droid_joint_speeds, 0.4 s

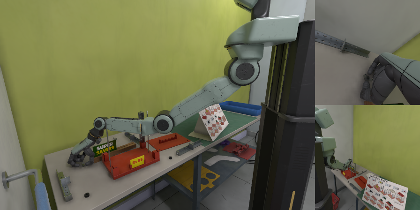R joints 0 48 44 16 -59 -27, 856 67 -1, 0 0 -100, 92 39 0, 14, tips 22 33 129, 24 80 130, 8 52 90, -13 48 80. Torso joints 580. Base. Camera 287 761 528, 19 -95 -24, -98 -19 -2

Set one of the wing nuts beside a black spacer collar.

[0.01, 0.01, -0.05, 0.02, 0.03, -0.04, 0.93, 0.000, 0.013, 0.001, 0.000, -0.013, 0.001, 0.000, 0.000, 0.000, 0.000, 0.000, 0.000, 0.000, 0.000, 0.000, 0.000]
